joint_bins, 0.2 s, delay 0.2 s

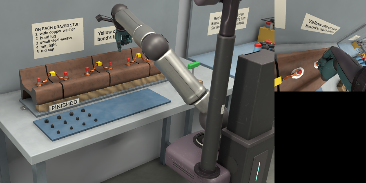R joints -37 45 -66 56 20 68 35, 685 -1 983, 0 0 -100, 70 -71 0, 0, tips 21 44 81, 18 48 124, 6 44 74, -10 40 66, -22 39 60. Torso joints 473. Base. Camera -712 1003 1539, 71 -57 -41, -61 -79 4

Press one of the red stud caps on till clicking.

127 121 140 133 131 118 105 0 128 128 128 128 128 128 128 128 128 128 128 128 128 128 128 128 128 128 128
